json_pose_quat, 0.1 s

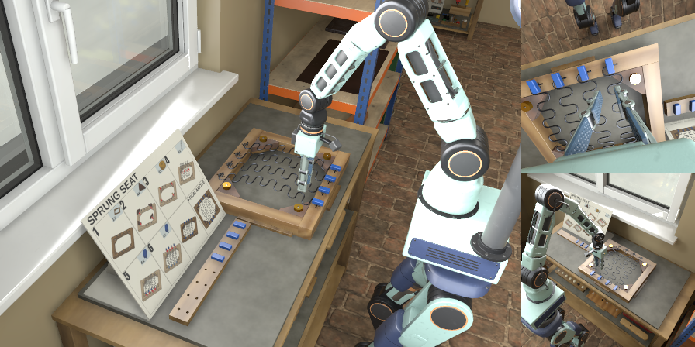R 421 -73 112, 0 0 -100, 0 100 0, 29. Base. Camera 115 1137 1070, 28 -75 -60, -92 -38 5
{"arm": {"position": [0.421, -0.073, 0.112], "rotation": [0.001, -0.001, 1.000, -0.002], "gripper": 0.029}, "base": [0.000, 0.000, 0.000]}

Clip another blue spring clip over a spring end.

{"arm": {"position": [0.436, -0.022, 0.113], "rotation": [0.001, -0.001, 1.000, 0.001]}}
